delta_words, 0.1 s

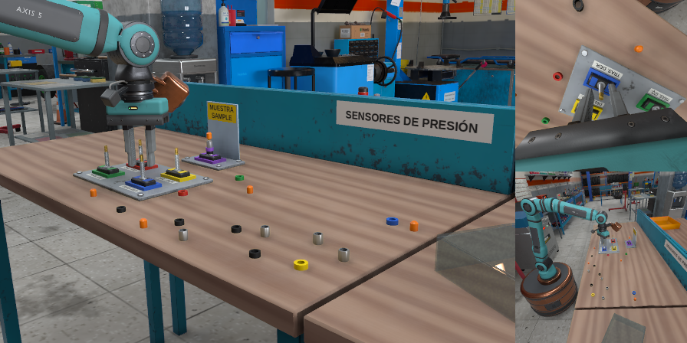R -236 235 1026, 0 100 0, -99 0 12, 28. Camera 296, -1 25 97, 100 2 0

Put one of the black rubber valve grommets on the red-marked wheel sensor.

R left 2 up 22 near 21 cw 6
